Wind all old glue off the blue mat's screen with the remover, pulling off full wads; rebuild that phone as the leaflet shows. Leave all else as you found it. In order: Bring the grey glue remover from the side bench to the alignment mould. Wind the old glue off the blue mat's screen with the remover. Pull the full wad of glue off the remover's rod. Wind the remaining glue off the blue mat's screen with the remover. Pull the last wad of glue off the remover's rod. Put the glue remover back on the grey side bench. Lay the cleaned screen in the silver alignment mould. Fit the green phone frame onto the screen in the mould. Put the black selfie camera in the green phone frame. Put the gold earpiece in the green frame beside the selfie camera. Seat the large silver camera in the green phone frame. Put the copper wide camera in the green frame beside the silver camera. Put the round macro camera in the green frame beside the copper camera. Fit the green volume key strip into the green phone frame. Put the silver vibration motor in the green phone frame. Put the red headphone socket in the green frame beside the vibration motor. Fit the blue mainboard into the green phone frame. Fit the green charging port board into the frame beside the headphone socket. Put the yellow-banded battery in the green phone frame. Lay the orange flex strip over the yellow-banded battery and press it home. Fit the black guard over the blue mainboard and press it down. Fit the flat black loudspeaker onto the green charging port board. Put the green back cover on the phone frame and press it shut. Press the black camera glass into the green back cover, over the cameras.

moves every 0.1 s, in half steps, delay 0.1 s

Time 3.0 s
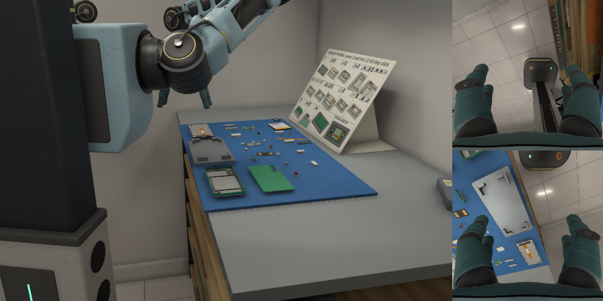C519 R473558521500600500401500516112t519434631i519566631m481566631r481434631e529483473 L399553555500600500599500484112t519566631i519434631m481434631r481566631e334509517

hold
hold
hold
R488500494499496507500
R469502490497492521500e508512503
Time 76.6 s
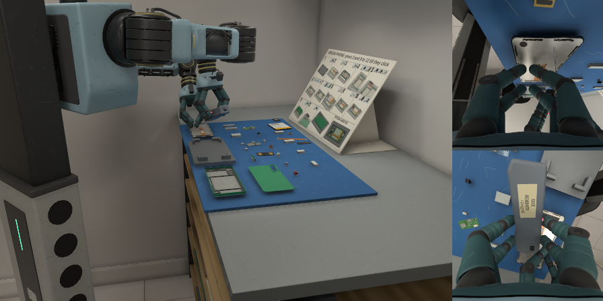C519 R491578567513597479414500450031t519476631i519524631m481526631r481475630e510518507 L474588578513577437598499520003t519510631i519491631m481490631r481510631e393538592

hold
hold
hold
hold
Li500491503
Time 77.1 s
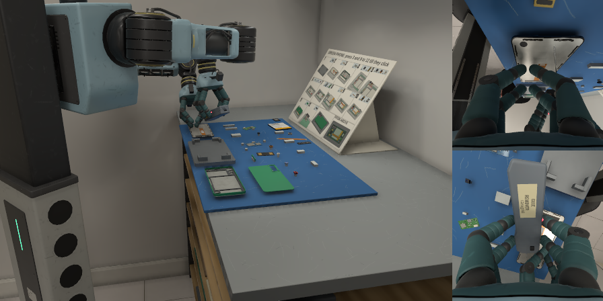C519 R491578567513597479414500450031t519476631i519524631m481526631r481475630e510518507 L474588578513577437598499520003t519510631i519491631m481490631r481510631e393538592

hold
hold
R500506500 Lt501504501
R501512497
R501514497
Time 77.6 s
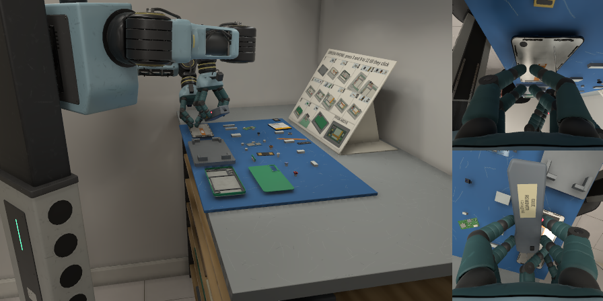C519 R491579568513597479414500450031t519476631i519524631m481526631r481475630e510518507 L474588578513577437598499520003t519510631i519491631m481490631r481510631e393538592

R501510497 Li500490503
hold
hold
R499500498
Lt500503502
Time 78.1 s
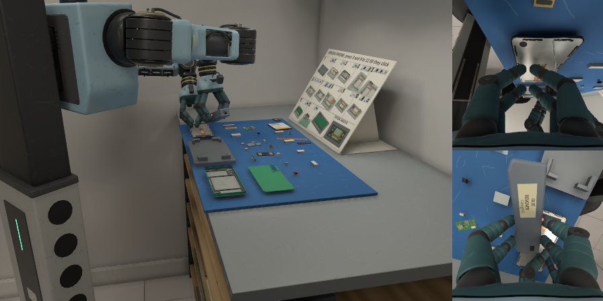C519 R491580567512597479413500450031t519476631i519524631m481526631r481475630e510519507 L474588578513577437598499520004t519510631i519490631m481490631r481510631e393538592

hold
Li500490503
hold
hold
hold
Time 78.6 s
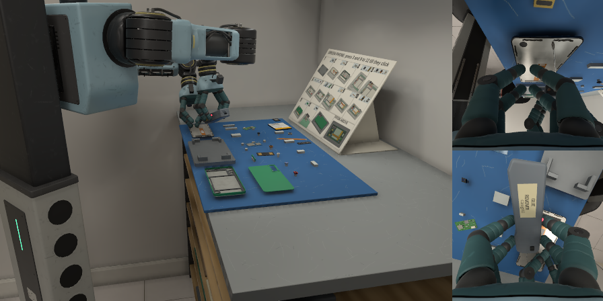C519 R491580567512597479413500450031t519476631i519524631m481526631r481475630e510520507 L474588578513577437598499520005t518510632i519489631m481490631r481510631e393538592

R500500500 Lt501502501i500492503
hold
hold
Lt501502500i500493503
R502500499
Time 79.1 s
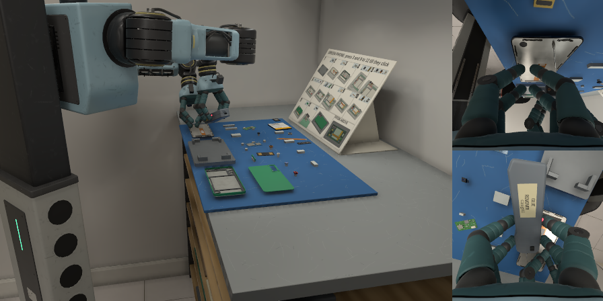C519 R491581567512597479413500450031t519476631i519524631m481526631r481475630e510520507 L474588578513577437598499520006t518510632i519489631m481490631r481510631e393538592

hold
hold
R502500499
R502500499 Lt501501500i500493502
hold
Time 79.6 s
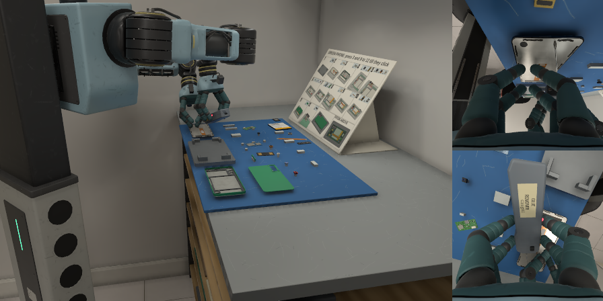C519 R492581567512597479413500450031t519476631i519524631m481526631r481475630e510520507 L474588578513577437598499520006t519511631i519489631m481490631r481510631e393538592

R502500499 Lt501500500i500494502
Li500494503
R502498499
R502498499i499467484m499471490 Li500495503
R504498498
